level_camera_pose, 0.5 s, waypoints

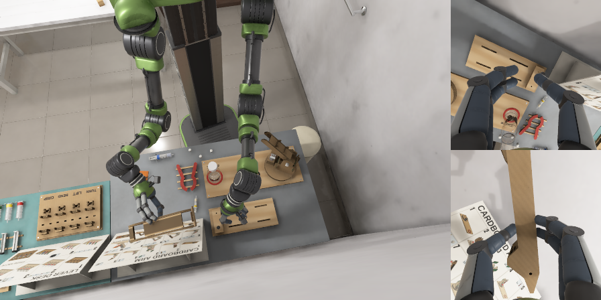R -257 925 109, 48 -8 -87, -39 -91 -14, 25, tips 0 -21 144, 12 21 147, -12 20 146. L 22 1064 123, 9 95 -28, -87 -6 -49, 26, tips 0 22 145, 12 -21 147, -12 -21 147. Base. Camera 2096, -1 93 37, 100 1 0
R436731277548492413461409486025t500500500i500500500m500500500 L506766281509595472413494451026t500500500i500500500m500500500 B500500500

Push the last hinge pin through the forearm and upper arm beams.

R436731278548492413461409486010t500527488i500473488m500475489 L506766281510595472413494451026t500499500i500501500 B513457389
